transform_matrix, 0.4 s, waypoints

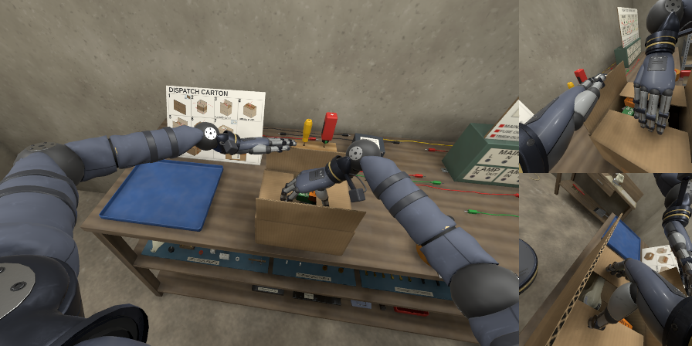R 542 71 153, 0 0 -100, -26 97 0, 96, tips 15 -10 123, 21 106 124, 4 107 126, -13 107 122, -28 102 103. L 599 196 205, 3 -50 -86, -84 46 -30, 30, tips 55 -104 74, 27 -144 97, 5 -154 102, -18 -145 98, -40 -123 85. Base. Head 23 46. Camera 124 32 695, 64 28 -71, 40 -92 0
right matrix: -0.967 -0.256 0.005 0.542 -0.256 0.967 0.002 0.071 -0.005 0.001 -1.000 0.153; gripper: 0.096; thumb: 0.015 -0.010 0.123; index: 0.021 0.106 0.124; middle: 0.004 0.107 0.126; ring: -0.013 0.107 0.122; little: -0.028 0.102 0.103
left matrix: -0.543 -0.839 0.031 0.599 -0.734 0.457 -0.502 0.196 0.407 -0.295 -0.864 0.205; gripper: 0.030; thumb: 0.055 -0.104 0.074; index: 0.027 -0.144 0.097; middle: 0.005 -0.154 0.102; ring: -0.018 -0.145 0.098; little: -0.040 -0.123 0.085
base: 0.000 0.000 0.000
head: 0.409 0.795

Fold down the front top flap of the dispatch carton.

right matrix: -0.967 -0.253 0.002 0.542 -0.253 0.967 0.000 0.070 -0.001 -0.001 -1.000 0.150; thumb: 0.016 -0.007 0.124; middle: 0.004 0.107 0.125; little: -0.028 0.104 0.102
left matrix: -0.544 -0.838 0.031 0.561 -0.734 0.458 -0.501 0.186 0.406 -0.296 -0.865 0.190; thumb: 0.056 -0.104 0.074; ring: -0.018 -0.145 0.097
base: 0.000 0.000 -0.001
